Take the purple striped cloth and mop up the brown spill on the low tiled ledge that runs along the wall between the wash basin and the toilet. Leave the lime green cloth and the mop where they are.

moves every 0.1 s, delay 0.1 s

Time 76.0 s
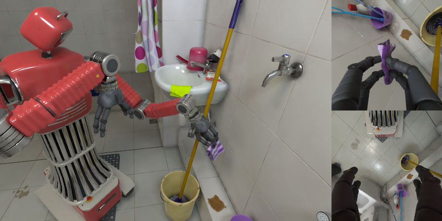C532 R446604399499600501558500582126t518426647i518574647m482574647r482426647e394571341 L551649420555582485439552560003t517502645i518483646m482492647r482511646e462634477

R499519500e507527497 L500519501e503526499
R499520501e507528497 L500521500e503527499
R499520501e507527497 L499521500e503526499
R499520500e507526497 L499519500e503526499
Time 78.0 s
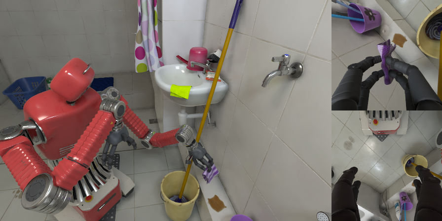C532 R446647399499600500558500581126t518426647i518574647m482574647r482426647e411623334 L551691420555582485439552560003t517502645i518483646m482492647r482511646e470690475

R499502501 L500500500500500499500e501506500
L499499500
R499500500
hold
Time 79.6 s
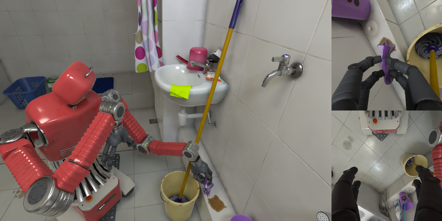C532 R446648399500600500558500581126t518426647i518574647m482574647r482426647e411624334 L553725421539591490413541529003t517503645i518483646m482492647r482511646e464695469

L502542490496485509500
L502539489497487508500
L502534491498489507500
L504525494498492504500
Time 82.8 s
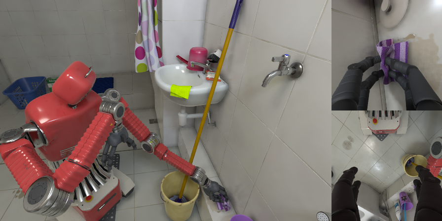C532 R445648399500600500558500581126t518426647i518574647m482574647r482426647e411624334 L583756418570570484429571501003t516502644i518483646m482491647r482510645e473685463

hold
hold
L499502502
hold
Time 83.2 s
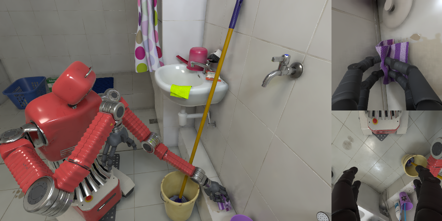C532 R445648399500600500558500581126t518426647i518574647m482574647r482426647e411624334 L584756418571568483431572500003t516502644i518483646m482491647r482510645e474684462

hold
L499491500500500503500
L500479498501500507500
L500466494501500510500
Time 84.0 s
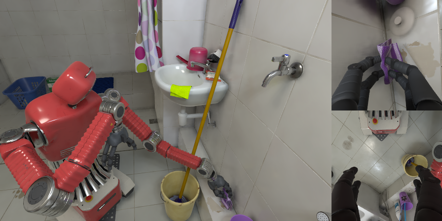C532 R446648399500600500558500581126t518426647i518574647m482574647r482426647e411624334 L583740415556581484418557503003t516502644i518483646m482492647r482510645e476681461

L490512496
L489522498
L489522497500500499500
L489522497499500499500
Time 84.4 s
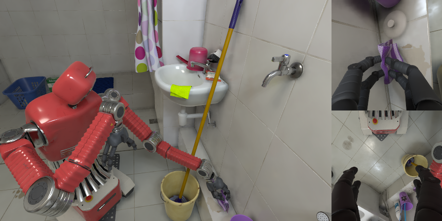C532 R446648399500600500558500581126t518426647i518574647m482574647r482426647e411624334 L579745414553583485416554503003t516502644i518483646m482492647r482510645e476680460

L488523497
L489521497
L489519497
L489511499500499502500
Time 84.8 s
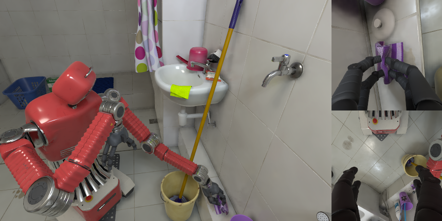C532 R446648399500600500558500581126t518426647i518574647m482574647r482426647e411624334 L575755412554583484416555503003t516502644i518483646m482492647r482510645e474683459

L487504499501499505500
L487500499502499506500
L486500499502499507500
L486499499502498507500
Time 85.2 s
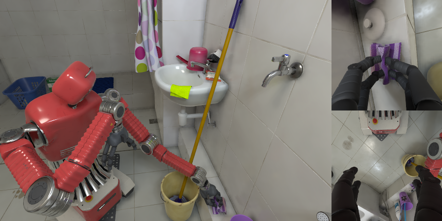C532 R446648399500600500558500581126t518426647i518574647m482574647r482426647e411624334 L570757412549586486413550503003t516502644i518483646m482492647r482510645e472684459

L487499499501498507500
L487499499501498507500
L487499500502498507500
L487499499502498507500
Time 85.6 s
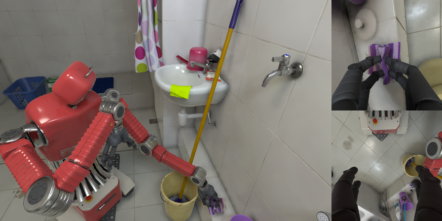C532 R446648399500600500558500581126t518426647i518574647m482574647r482426647e411624334 L564757411541591489409541502003t516502645i518483646m482492647r482510645e471685458

L489499500502498507500
L496499503501499503500
L504500507501500499500
L510500510500500496500
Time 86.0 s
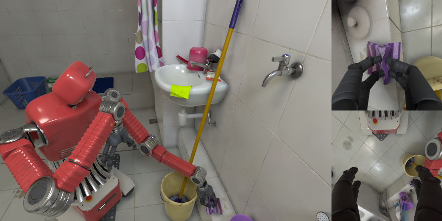C532 R446648399500600500558500581126t518426647i518574647m482574647r482426647e411624334 L561757412536593492407536501003t516502645i518483645m482492647r482511645e471684457

L511499510500499495500
L512499510500499495500
L512499510500499495500
L512499511500499495500
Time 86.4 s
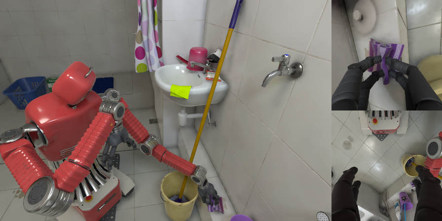C532 R446648399500600500558500581126t518426647i518574647m482574647r482426647e411624334 L566757415542591492409542501003t516502645i518483646m482492647r482510645e471685459

L510500510500500495500
L511499509500500495500
L511499509500499495500
L511499509500499495500
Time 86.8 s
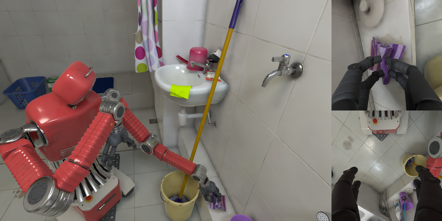C532 R446648399500600500558500581126t518426647i518574647m482574647r482426647e411624334 L571757419548587492412548501003t516502645i518483646m482492647r482510645e472686461

L511499510500499495500
L510497510501499496500
L508494510501499497500
L503483513502497498500
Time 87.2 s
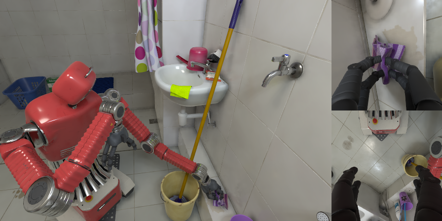C532 R446648399500600500558500581126t518426647i518574647m482574647r482426647e411624334 L575757423553584494415553500003t516502645i518483646m482492647r482510645e473685463

L498473517504494499500
L494465518505493500500
L493463521506492501500
L494469527507490502500
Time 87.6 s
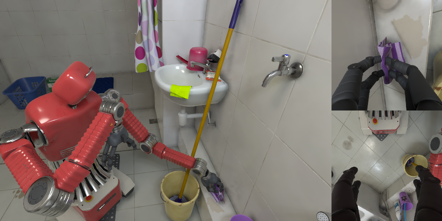C532 R446648399500600500558500581126t518426647i518574647m482574647r482426647e411624334 L574746430554584502416554497003t516502645i518483646m482492647r482510645e470689466

L495476531509488501500
L496486530509489501500
L497493525508491500500
L498496515505494500500
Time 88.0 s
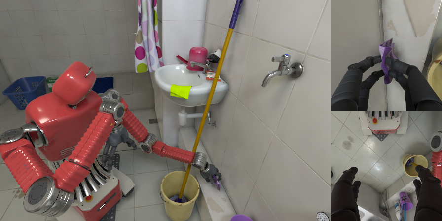C532 R446648399500600500558500581126t518426647i518574647m482574647r482426647e411624334 L572738444551583522416554491003t516502645i518483646m482492647r482510645e469691469

L499498506
hold
hold
L500498500499499500500
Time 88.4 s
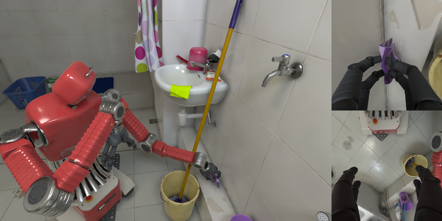C532 R446648399500600500558500581126t518426647i518574647m482574647r482426647e411624334 L572738445550583524416554490003t516502645i518483646m482492647r482510645e469691469

hold
hold
hold
hold
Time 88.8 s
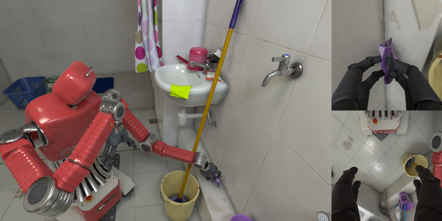C532 R446648399500600500558500581126t518426647i518574647m482574647r482426647e411624334 L572738445550583524416553489003t516502645i518483646m482492647r482510645e470691469

hold
hold
hold
hold
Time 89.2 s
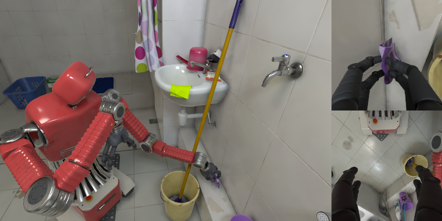C532 R446648399500600500558500581126t518426647i518574647m482574647r482426647e411624334 L572738445550583524416553489003t516502645i518483646m482492647r482510645e470691469

hold
hold
hold
hold
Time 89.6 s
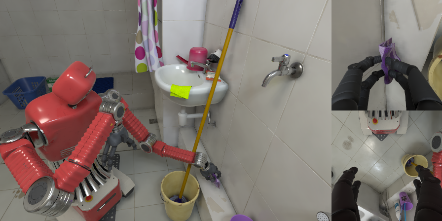C532 R446648399500600500558500581126t518426647i518574647m482574647r482426647e411624334 L572738445550583524416553489003t516502645i518483646m482492647r482510645e470691469

hold
hold
hold
hold
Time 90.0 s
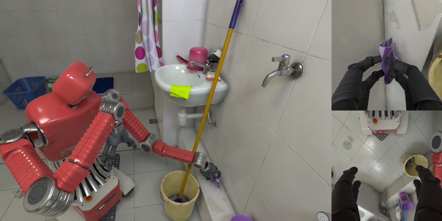C532 R446648399500600500558500581126t518426647i518574647m482574647r482426647e411624334 L572738445550583524416553489003t516502645i518483646m482492647r482510645e470691469

hold
hold
hold
hold
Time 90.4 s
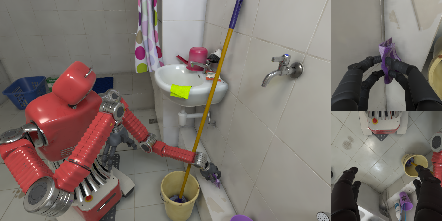C532 R446648399500600500558500581126t518426647i518574647m482574647r482426647e411624334 L572738445550583524416553489003t516502645i518483646m482492647r482510645e470691469

hold
hold
hold
hold
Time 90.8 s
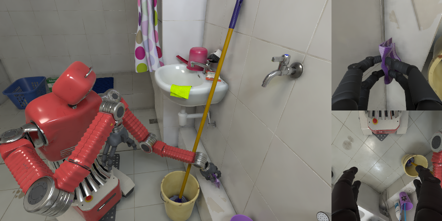C532 R446648399500600500558500581126t518426647i518574647m482574647r482426647e411624334 L572738445550583524416553489003t516502645i518483646m482492647r482510645e470691469

hold
hold
hold
hold
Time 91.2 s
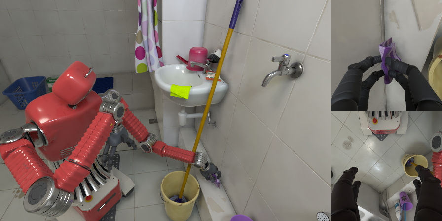C532 R446648399500600500558500581126t518426647i518574647m482574647r482426647e411624334 L572738445550583524416553489003t516502645i518483646m482492647r482510645e470691469

hold
L500506500
L501514500501499501500
L501520499
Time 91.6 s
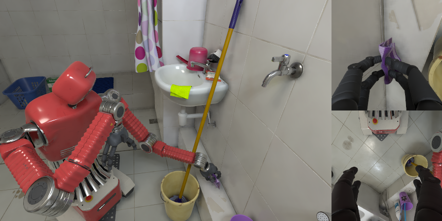C532 R446648399500600500558500581126t518426647i518574647m482574647r482426647e411624334 L572740445550583524416553489003t516502645i518483646m482492647r482510645e470691469

L502519499501499501500
L501520500
L502519499501500501500
L501520499
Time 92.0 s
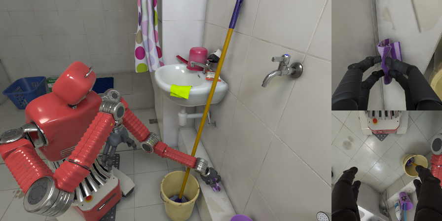C532 R446648399500600500558500581126t518426647i518574647m482574647r482426647e411624334 L573749445548584526415552490003t516502645i518483646m482492647r482510645e472688467

L501516499500499501500
L500509500500499501500
L500502500500500500500
hold
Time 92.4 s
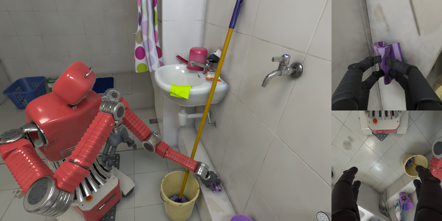C532 R446648399500600500558500581126t518426647i518574647m482574647r482426647e411624334 L573755445547584527414551490003t516502645i518483646m482492647r482510645e475684465

hold
hold
hold
Lt503479486i500536479m500538473r500466478
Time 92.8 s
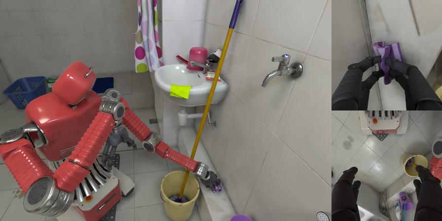C532 R446648399500600500558500581126t518426647i518574647m482574647r482426647e411624334 L573755445547584527415551490003t516502645i518483646m482492647r482510645e474685465

Lt503500496i500516492m500514490r500488492
Lt502526502i500489500m500483499r500516501
L500498500t502529502i500478501m500471499r500527501
Lt501533501i500473502m500468500r500531502
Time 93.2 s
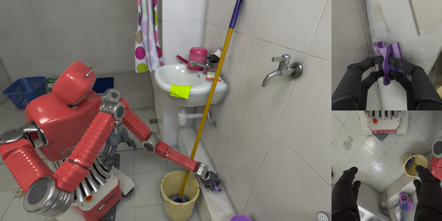C532 R446648399500600500558500581126t518426647i518574647m482574647r482426647e411624334 L573755445547584527415551490019t518517646i518482644m482486645r482516645e474685465

Lt500519500i500485501m500480500r500518501
Lt500514500m500494500
Lt500511501r500504501
Li500501500r500504500
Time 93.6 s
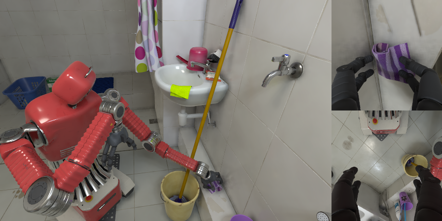C532 R445648399500600500558500581126t518426647i518574647m482574647r482426647e411624334 L574754445547584527415551490057t518535645i518462646m482461646r482537646e475684465

Lt500510501
L497501501t500510501
L498497501
L498494501t500509502
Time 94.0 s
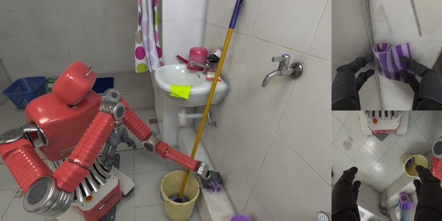C532 R446648399500600500558500581126t518426647i518574647m482574647r482426647e411624334 L574753445547584527415551490060t518538646i518462646m482462646r482539646e475684465

L498492501t500504501i500501500m500501500r500500501
L498488500t500492499i500509499m500509499r500491499
L498483499t500481497i500520496m500520496r500479496
L496477498500500499500t500474494i500531491m500531491r500467491
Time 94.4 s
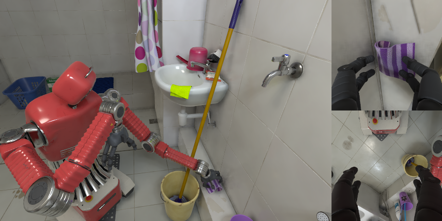C532 R446648399500600500558500581126t518426647i518574647m482574647r482426647e411624334 L573749445547584527415551490047t518535646i518471645m482471645r482531645e473686466

L494470497499500498500t500503501i500491501m500492501r500506501
L491465493498501498500i500481504m500481504r500517504
L487463487498501498500m500479505
L483462480498501497500
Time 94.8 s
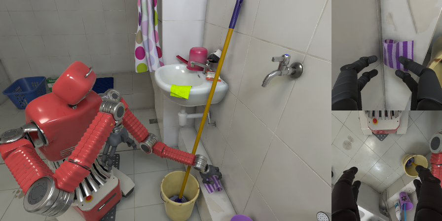C532 R446648399500600500558500581126t518426647i518574647m482574647r482426647e411624334 L569736441549583524416553489055t518536646i518465646m482465646r482535647e469691467

L481462475498501497500
L479462471498501497500
L478463470498501497500
L481467473498501497500
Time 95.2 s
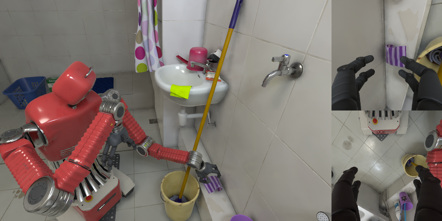C532 R446648399500600500558500581126t518426647i518574647m482574647r482426647e411624334 L562723431553582521418556489059t518537647i518463647m482463647r482537647e465693464

L485473479498500498500
L490482487499500499500
L496491495
hold
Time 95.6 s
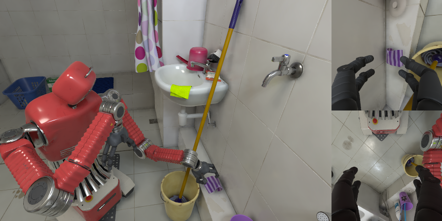C532 R446648399500600500558500581126t518426647i518574647m482574647r482426647e411624334 L557713424555581519419558489059t518537647i518462647m482463647r482537647e462692458

hold
hold
hold
hold
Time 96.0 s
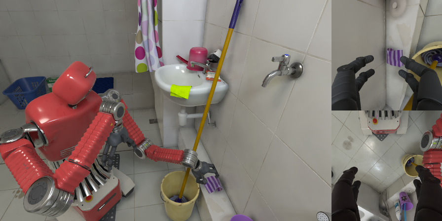C532 R446648399500600500558500581126t518426647i518574647m482574647r482426647e411624334 L557713424555581519419558489059t518537647i518462647m482463647r482537647e462692458

L500499499
hold
hold
hold
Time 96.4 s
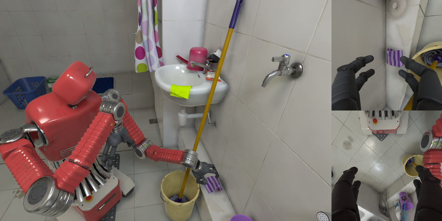C532 R446648399500600500558500581126t518426647i518574647m482574647r482426647e411624334 L557714423555581519419558489059t518537647i518462647m482463647r482537647e462692458

hold
hold
hold
hold
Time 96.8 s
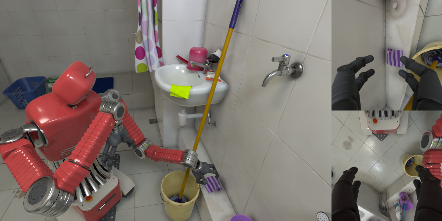C532 R446648399500600500558500581126t518426647i518574647m482574647r482426647e411624334 L557714423555581519419558489059t518537647i518462647m482463647r482537647e462692458

hold
hold
hold
hold
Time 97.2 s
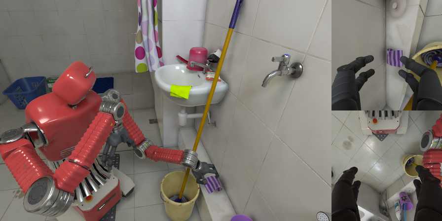C532 R446648399500600500558500581126t518426647i518574647m482574647r482426647e411624334 L557714423555581519419558489059t518537647i518462647m482463647r482537647e462692458

hold
hold
hold
hold
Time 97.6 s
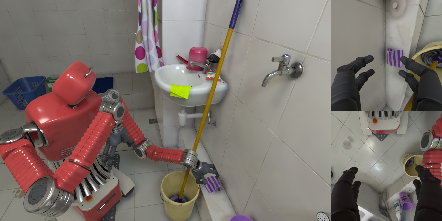C532 R446648399500600500558500581126t518426647i518574647m482574647r482426647e411624334 L557714423555581519419558489059t518537647i518462647m482463647r482537647e462692458

done
